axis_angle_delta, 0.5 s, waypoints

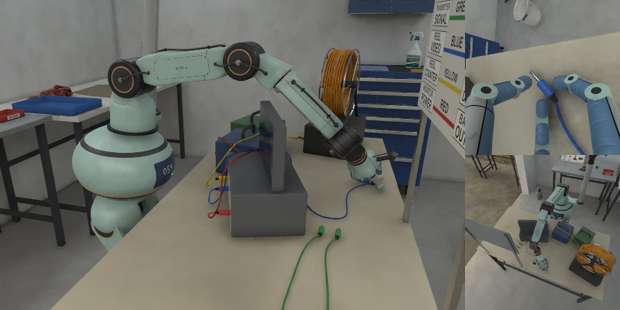R 746 97 22, 44 61 -65, -38 -53 -76, 32, tips 0 -24 147, 21 12 146, -21 12 146. Base. Camera 601 -1062 493, -25 91 -34, 96 27 0

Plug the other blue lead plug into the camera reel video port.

position: 0.0 0.0 -0.5; rotation: -0.17 -0.84 -0.51 0.1; gripper: 2.5; thumb: 0.0 0.3 0.0; index: -0.2 -0.1 0.0; middle: 0.3 -0.1 0.0
base: 0.0 0.0 0.0
